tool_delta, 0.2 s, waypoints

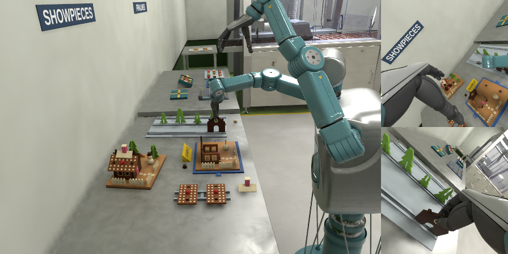R 104 600 1548, 0 100 0, 12 0 99, 3, tips 15 37 124, 21 55 125, 5 56 125. L 169 187 1208, -6 100 2, 95 6 -31, 96, tips 15 12 123, 21 -106 124, 4 -106 125. Base. Camera 711, -2 39 92, 100 6 0

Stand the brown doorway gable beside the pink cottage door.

R500500491500500500497t502515495i499490496m500495498 L500500500
